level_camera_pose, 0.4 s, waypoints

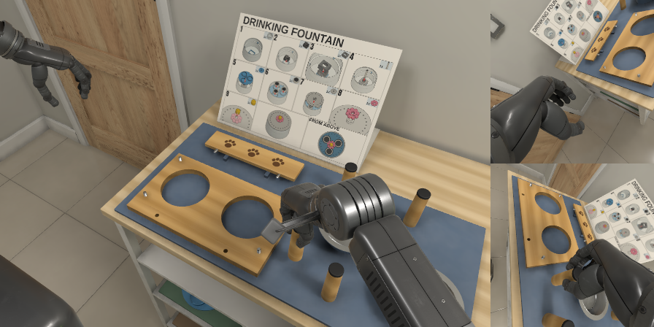R 77 558 371, 0 100 0, -34 0 94, 18, tips 15 28 124, 21 60 125, 3 63 125, -12 55 122, -28 56 109. L -399 466 671, 0 100 -1, -87 0 -49, 46, tips 15 -16 124, 21 -77 125, 4 -78 125, -12 -78 122, -27 -80 109. Base. Camera 681, -2 71 70, 100 2 0
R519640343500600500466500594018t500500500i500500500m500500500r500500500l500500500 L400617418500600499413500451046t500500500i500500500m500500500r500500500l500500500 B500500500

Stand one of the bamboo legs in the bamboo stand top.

R494636370501600500448501585003t500510498i500494498m501496499r500501500
